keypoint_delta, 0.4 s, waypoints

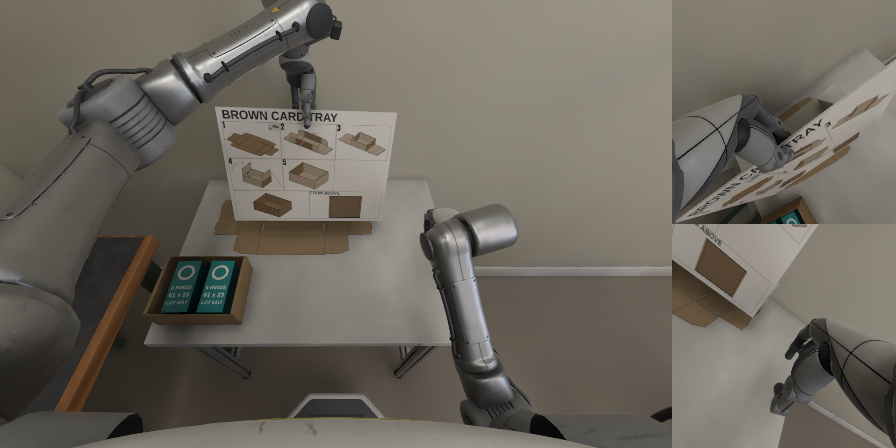R 233 572 379, 0 100 0, 0 0 100, 27, tips 15 21 123, 16 81 124, 6 47 80, -11 43 71. L -68 368 592, -1 87 -50, -1 -50 -87, 0, tips 17 -39 134, 25 -53 135, 7 -53 134, -11 -51 130. Base. Head 0 52. Camera 731, 0 79 61, 100 0 0

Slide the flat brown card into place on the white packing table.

R489504506499500500499500500t500501501i500500500m500500499r500500499 L490501498500500501500500501t498471487i496516493m499506496r501503498 B500500500
